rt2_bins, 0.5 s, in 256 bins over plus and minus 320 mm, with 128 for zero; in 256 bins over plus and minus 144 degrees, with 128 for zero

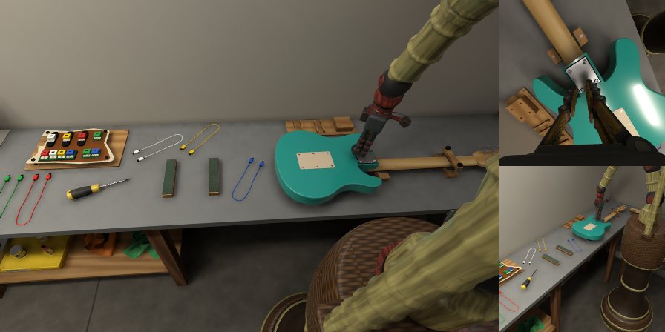R 541 -104 108, 0 0 -100, -86 51 0, 18. Base. Camera -89 362 832, 62 -7 -78, -7 -100 3

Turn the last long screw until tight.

0 130 128 127 128 128 185 221 128 128 128
